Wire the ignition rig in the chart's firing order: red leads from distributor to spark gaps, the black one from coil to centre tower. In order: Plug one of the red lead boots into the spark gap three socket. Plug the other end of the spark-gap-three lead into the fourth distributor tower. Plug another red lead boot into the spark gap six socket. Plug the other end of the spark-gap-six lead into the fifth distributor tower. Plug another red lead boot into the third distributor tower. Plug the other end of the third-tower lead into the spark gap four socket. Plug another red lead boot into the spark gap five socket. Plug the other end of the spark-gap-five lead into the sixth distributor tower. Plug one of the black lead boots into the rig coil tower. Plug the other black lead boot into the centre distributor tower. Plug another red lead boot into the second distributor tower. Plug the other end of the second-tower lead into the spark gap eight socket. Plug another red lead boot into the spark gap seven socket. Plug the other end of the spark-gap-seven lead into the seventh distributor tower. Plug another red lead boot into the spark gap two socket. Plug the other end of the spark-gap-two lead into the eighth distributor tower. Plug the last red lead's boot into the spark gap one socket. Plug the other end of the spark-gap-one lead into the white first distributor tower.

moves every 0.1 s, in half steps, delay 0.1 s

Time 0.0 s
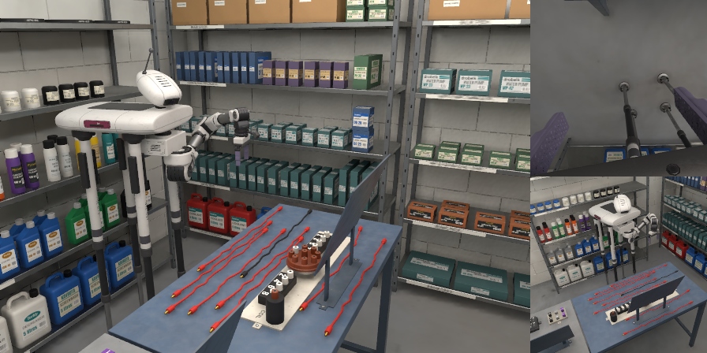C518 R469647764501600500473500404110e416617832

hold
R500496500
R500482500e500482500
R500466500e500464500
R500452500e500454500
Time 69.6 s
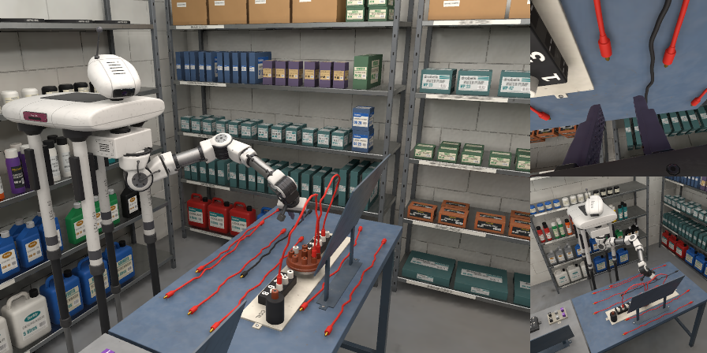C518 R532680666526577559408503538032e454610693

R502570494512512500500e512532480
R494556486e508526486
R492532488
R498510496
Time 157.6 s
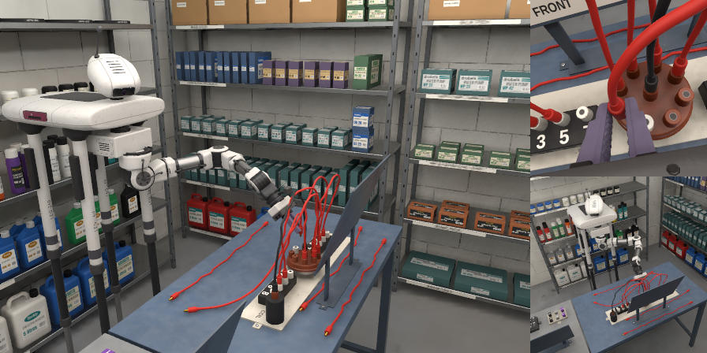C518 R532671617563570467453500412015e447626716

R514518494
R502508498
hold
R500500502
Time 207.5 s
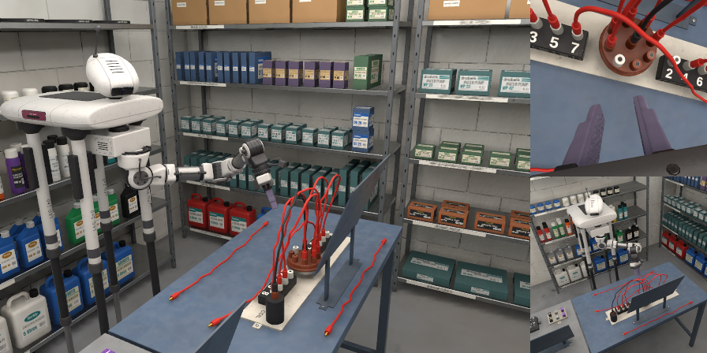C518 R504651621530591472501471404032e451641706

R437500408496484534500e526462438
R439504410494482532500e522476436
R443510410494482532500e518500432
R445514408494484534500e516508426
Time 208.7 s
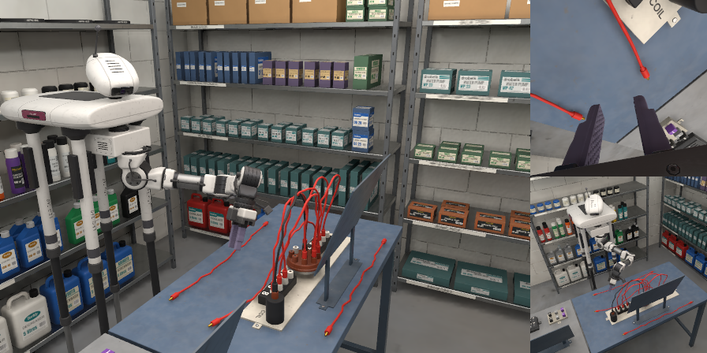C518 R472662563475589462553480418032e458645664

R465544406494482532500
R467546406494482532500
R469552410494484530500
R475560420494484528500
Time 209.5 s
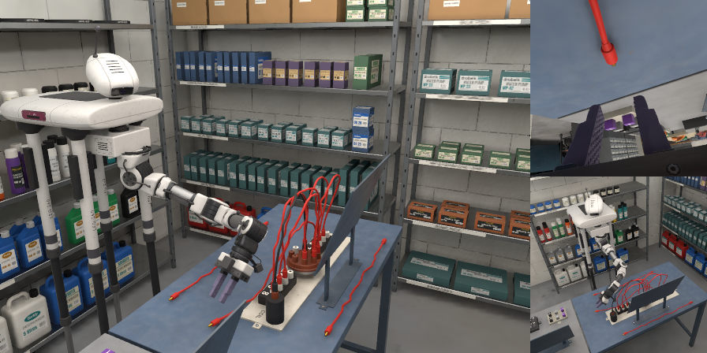C518 R461688531452571449573500432032e449661641

R508530508
hold
hold
R500500500
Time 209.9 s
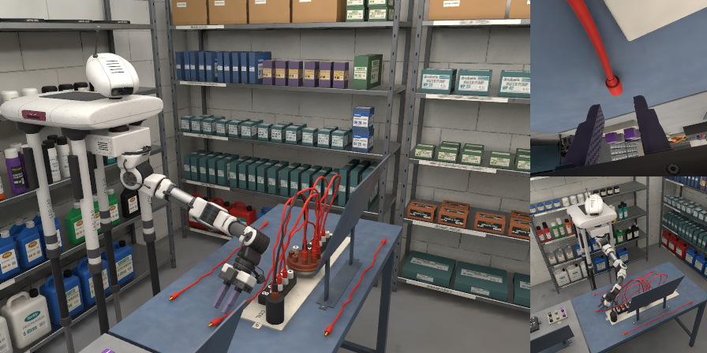C518 R463695533452571448573500432032e448665642

R500504498500500500495
R494514494502498500500
R486526488
R482532486502500498500
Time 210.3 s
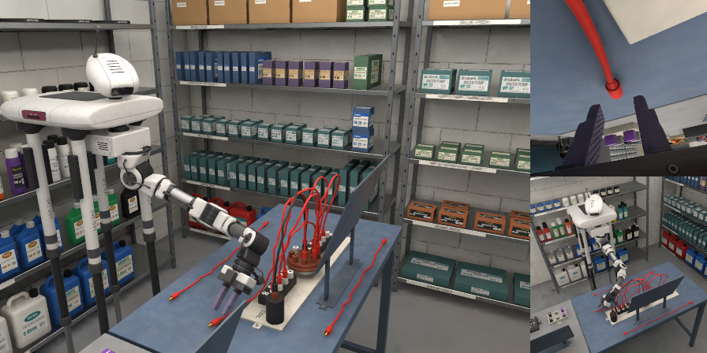C518 R462698531453571448574500433027e447666641

R484532488502500498500
R490528492
R498524496
R500514500
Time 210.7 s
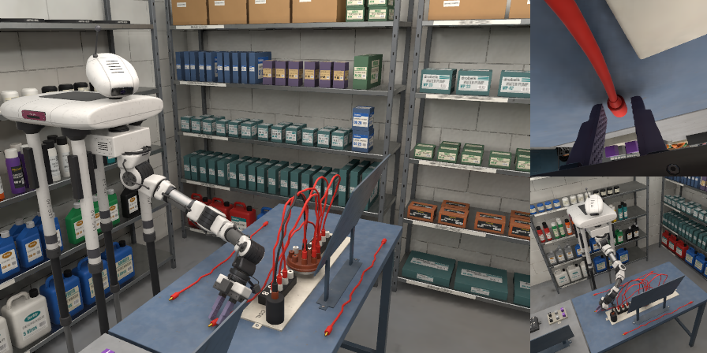C518 R459704529453572449574500432027e446668640

hold
hold
R500506500502500498473
hold
R500506500500500500500
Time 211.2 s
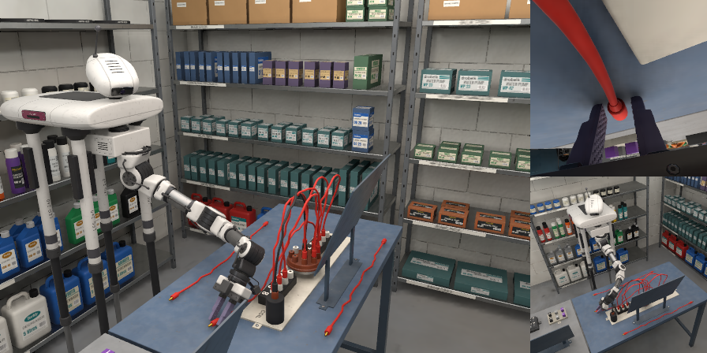C518 R459704529453572449574500433027e446669640

hold
hold
hold
hold
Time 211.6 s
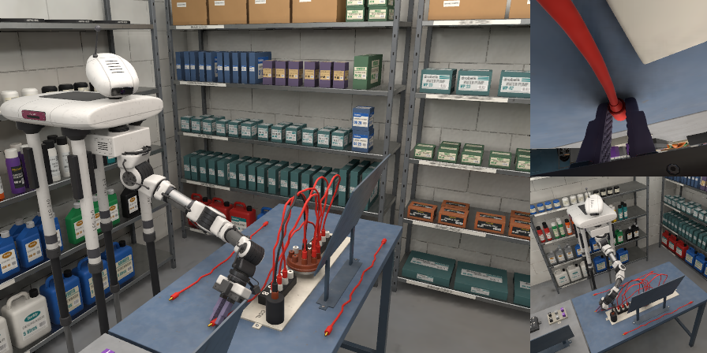C518 R459704530453572449574500432015e446669640

hold
R502484498e508486504
R502458502502500498500
R496428516504504492500
R490412532508508488500
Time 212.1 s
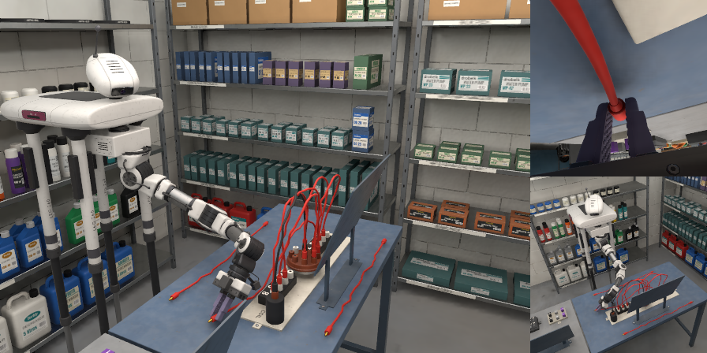C518 R459696531454574450573499432015e448665641

R486408546514514482500
R484410556518516478500e528438520
R482412558518518476500e526432520
R482410560518518478500e522430516
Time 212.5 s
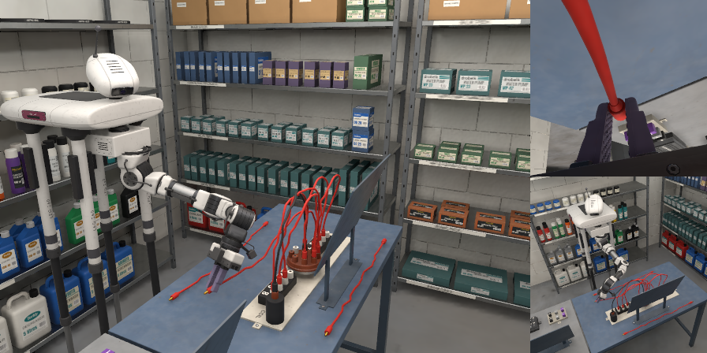C518 R456679540461584462567497425015e452656645

R482408560518518478500
R484410562518518476500
R486410562518518476500e512412512
R488410562518518474500e510382524
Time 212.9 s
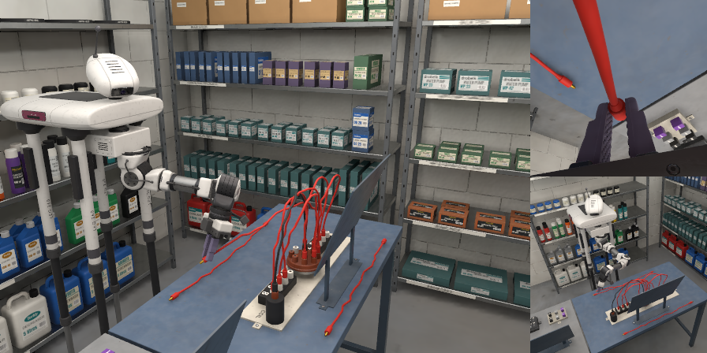C518 R452657554474594479554496416015e457637649

R496418562518520472500e504364538
R504432562516520472500e494366542
R512442558514520472500e486380544
R518456558512520472500e486420538
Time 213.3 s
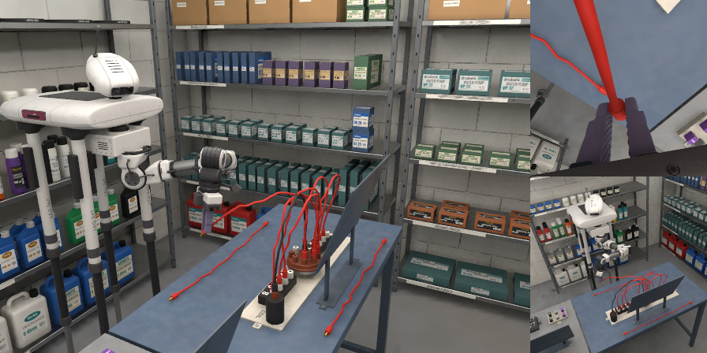C518 R452643566491599492542496410015e457615656

R526466554510520470500e490450534
R532476552510522470500e492464536
R536484550508522470500
R538490548508522470500
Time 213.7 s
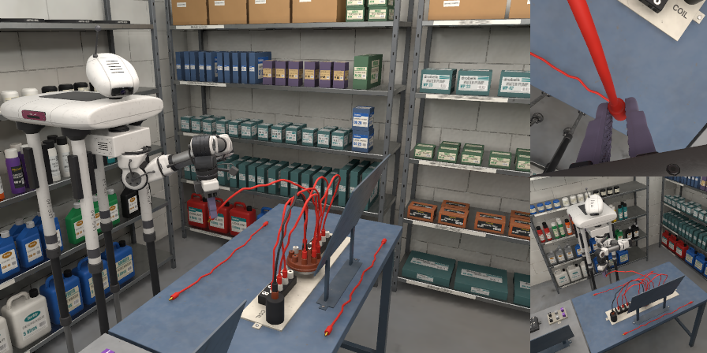C518 R457637577512599499527496404015e454602664

R544498546506522470500
R548504544506522470500
R552510542504522470500e496494556
R554514540502524472500e494498562
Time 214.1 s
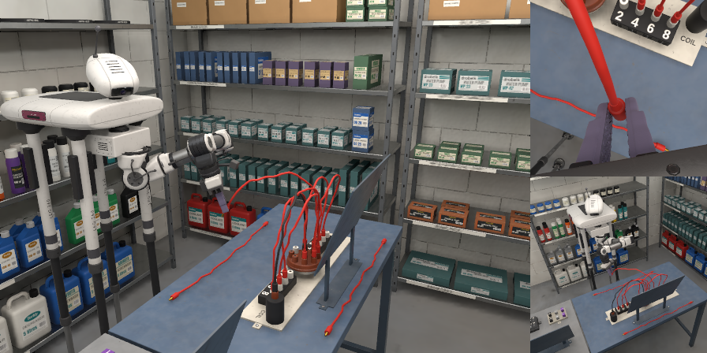C518 R468637588536593500507497400015e453599678

R560522540502526472500
R566530538500528474500e502538566
R572538532498528474500
R576546531496528476500
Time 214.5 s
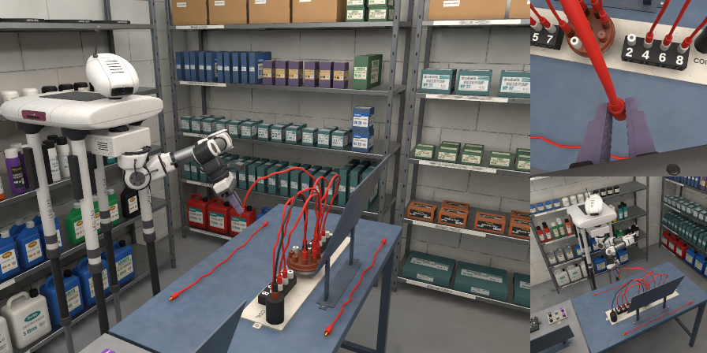C518 R482643597553584491487498401015e452606692

R580556527496530478500
R582562525496530480500
R584566521494530482500e488560560
R584564515494528484500e488558550
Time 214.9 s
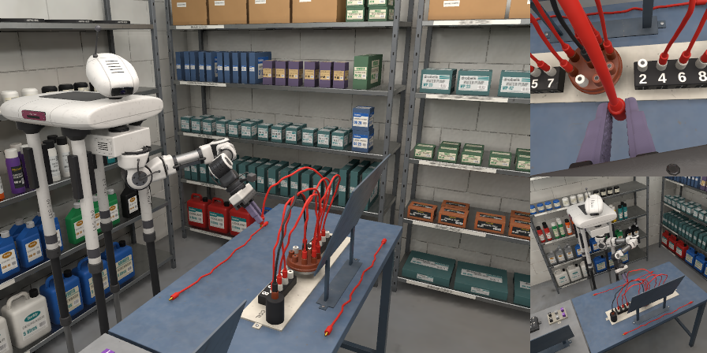C518 R499656602562575476465499406015e450618706

R586562501494522486500e496554524
R588558487496516490500e506548496
R580550475498510494500e514536472
R566542468
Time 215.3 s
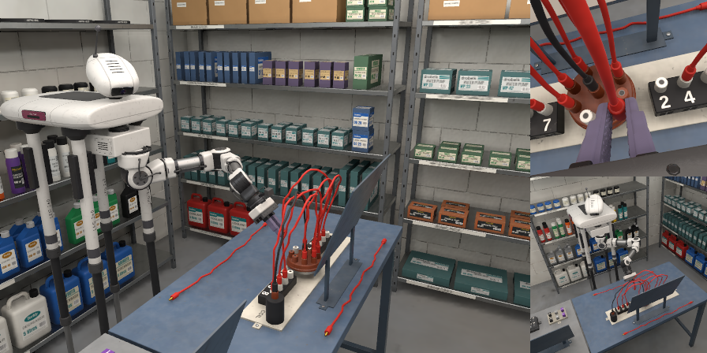C518 R516667602564570467454500411015e450626708

R546536474
R528530482
R514520492
hold
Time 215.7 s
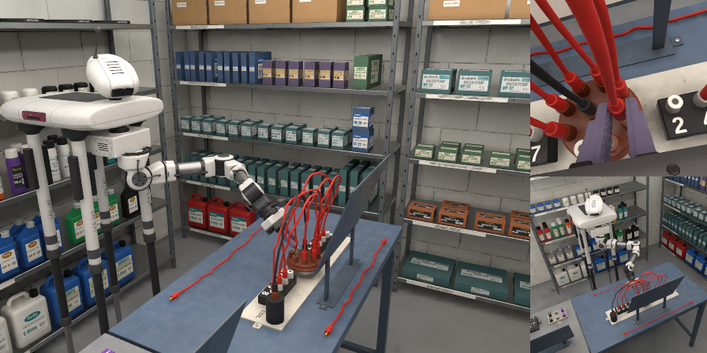C518 R525675597564569466453501412015e453633701

hold
hold
hold
hold
R496506498496500492500
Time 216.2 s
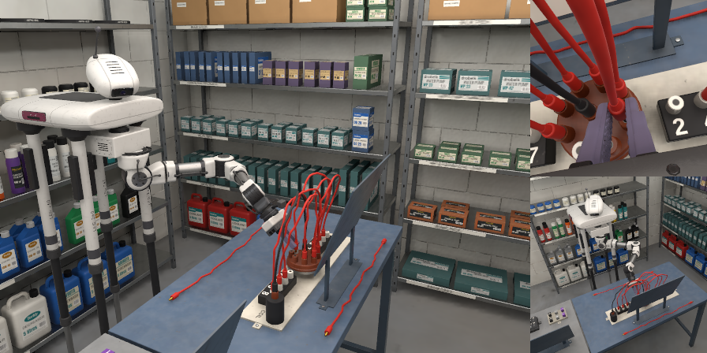C518 R525675597564569466453500412015e453633701

R492512498492500486500
R494514498494500490500
R498512498e498506504
R498510500
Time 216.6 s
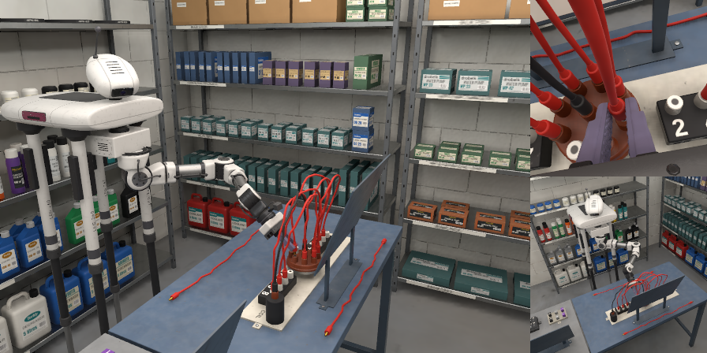C518 R524677597568564464453500412015e452637703

R496508502
R500506500
R504506498
R502508498
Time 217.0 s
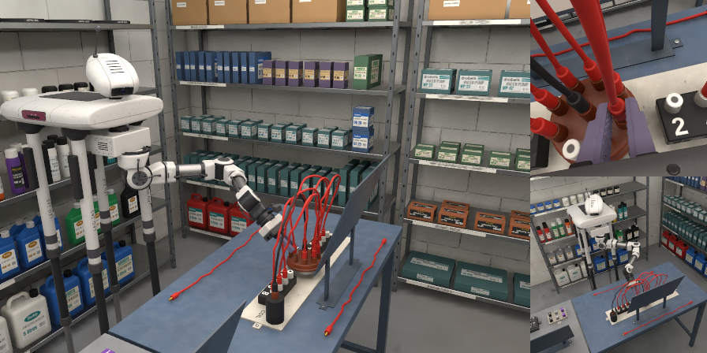C518 R524678597569563464453500412015e452637703

R498508500
hold
hold
hold
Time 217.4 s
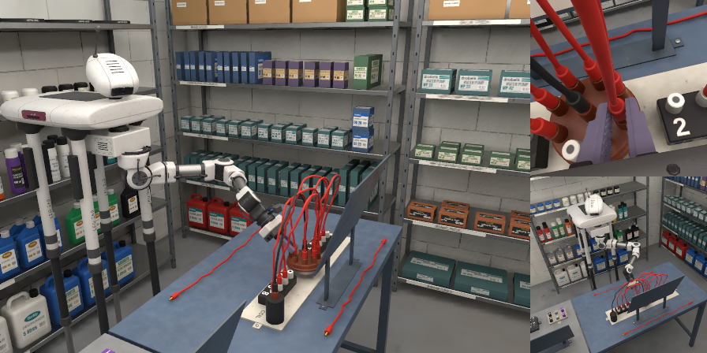C518 R524679597569563464453501412015e452638703

R498516500500500500500
R498526500498500498500
R500528500500500502500
R500528498504500510500
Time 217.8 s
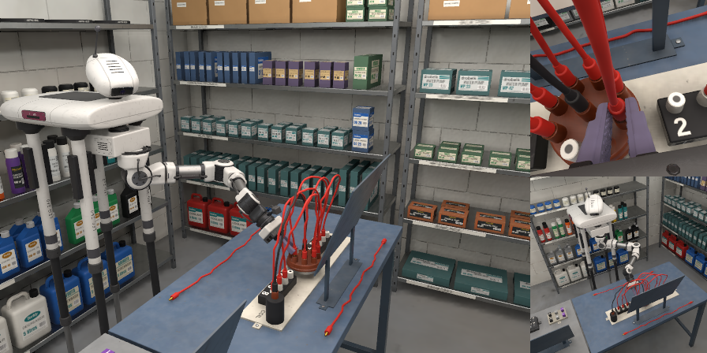C518 R524680597571560463453501412015e452640704

R502528498508500516500
R502526498508500516500
R502524498508500514500e508480482
R502516498508500512500e506482486
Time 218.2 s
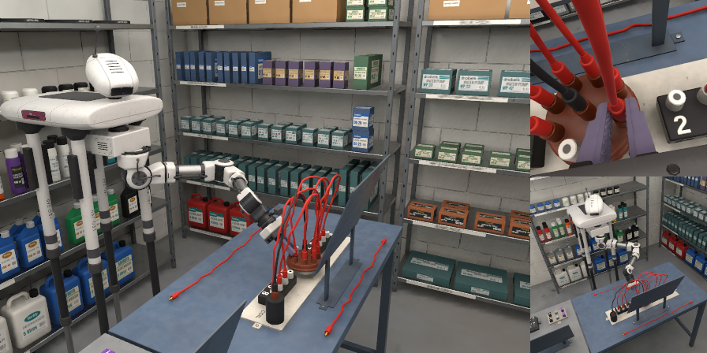C518 R524681596566567465453500412015e453637701

R502510498504500508500e504490490
R500504498502500502500e500498500
R498500500498500498500e500502500
R498496500498500496500
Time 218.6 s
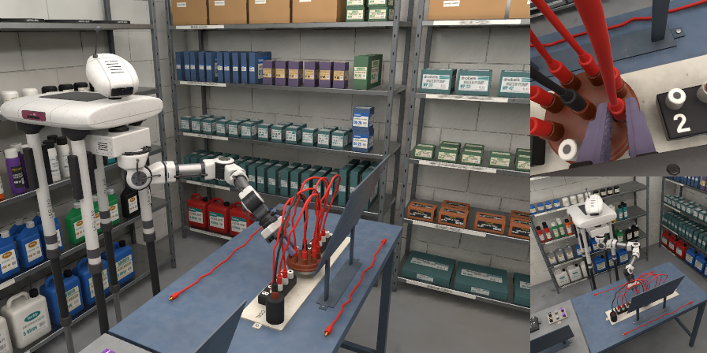C518 R524681596564569466453501412015e453635701

hold
hold
R498498500498500500500
R500500500498500500512
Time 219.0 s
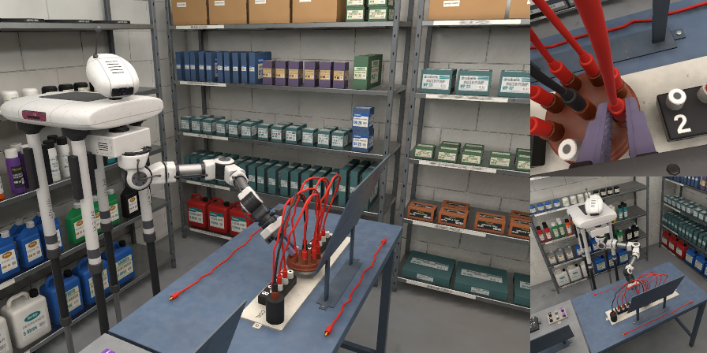C518 R524681596566567466453501412015e453636701

hold
hold
hold
hold
R500502500
